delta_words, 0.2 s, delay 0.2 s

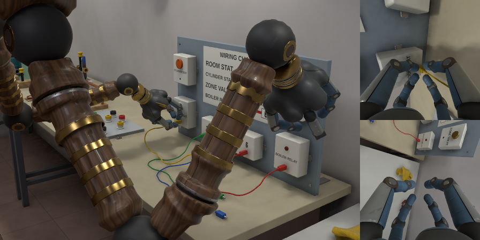R 278 286 895, 45 66 60, 85 -53 -6, 38, tips 0 -29 179, 29 0 179, 0 28 179, -29 0 179. L -28 534 1682, 60 63 49, 10 55 -83, 25, tips 0 26 177, 18 2 174, -2 -18 174, -27 -3 178. Base. Camera 632, 0 30 95, 100 1 0

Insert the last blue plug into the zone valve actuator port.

R right 0 close 1t500500500i500500500m500500500r500500500 L left 27 up 18 near 54 cw 2 open 13t500503501i510498505m501491504r498503501
